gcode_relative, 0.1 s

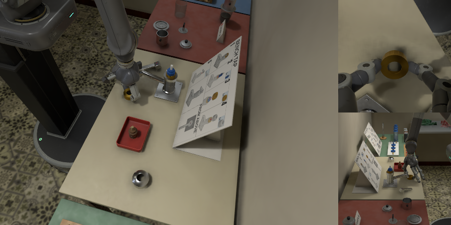R 441 -49 26, 0 0 -100, -75 67 0, 44, tips 0 -35 175, 30 113 166, 0 32 177, -30 113 166. Camera 695 -588 786, -7 54 -84, 97 24 8

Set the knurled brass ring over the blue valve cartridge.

G91 G1 X0.5 Y0.3 Z8.5 A0.0 B0.0 C0.0 S28.8
M100 (index) 0.0 -2.5 1.4
M100 (ring) 0.0 -2.4 1.3
